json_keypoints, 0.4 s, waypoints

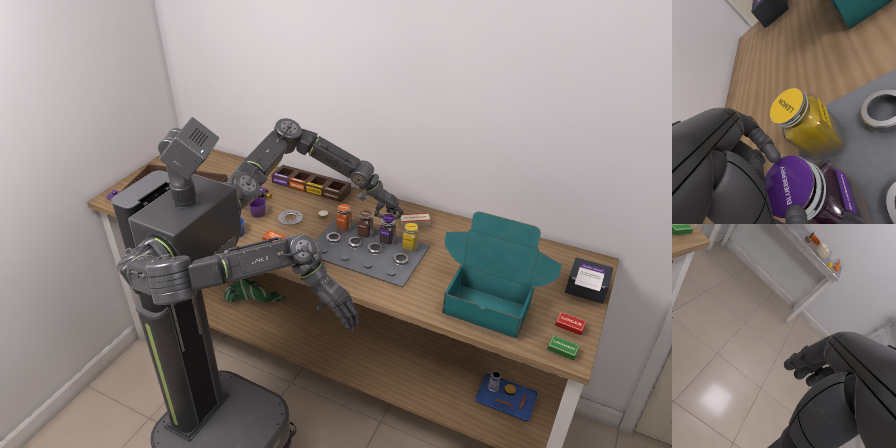R 576 -65 311, 0 0 -100, 100 0 0, 81, tips 13 -10 103, 18 89 104, 3 90 105, -11 90 102, -24 88 86. L 392 617 107, -1 0 -100, -93 -36 1, 25, tips 13 -13 91, 14 -66 92, 5 -37 54, -8 -35 48, -18 -34 44. Base. Camera 1113 -963 1348, -41 69 -59, 87 50 -2
{"right": {"points": [575.8, -64.8, 431.3, 525.2, -65.1, 311.4, 625.8, -65.1, 311.2], "thumb": [12.5, -10.3, 103.3], "index": [17.8, 89.0, 104.3], "middle": [3.3, 89.6, 105.3], "ring": [-10.6, 89.9, 102.2], "little": [-23.7, 87.8, 85.8]}, "left": {"points": [392.4, 617.3, 227.4, 370.4, 609.2, 107.6, 412.8, 625.7, 107.3], "thumb": [13.3, -13.3, 90.6], "index": [13.6, -65.6, 91.7], "middle": [5.1, -37.2, 54.0], "ring": [-8.2, -35.2, 47.9], "little": [-18.4, -34.2, 44.0]}, "base": [0.0, 0.0, 0.000]}

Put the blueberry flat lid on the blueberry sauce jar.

{"right": {"points": [575.6, -65.1, 431.3, 525.2, -65.2, 311.4, 625.8, -65.3, 311.3]}, "left": {"points": [392.0, 616.7, 217.0, 377.0, 611.5, 97.0, 405.5, 622.5, 96.9], "thumb": [13.8, -15.3, 90.6], "index": [13.6, -63.1, 91.2], "middle": [5.0, -37.2, 54.7], "ring": [-8.2, -34.9, 48.1], "little": [-18.1, -34.3, 44.0]}, "base": [-0.2, 0.2, -0.001]}
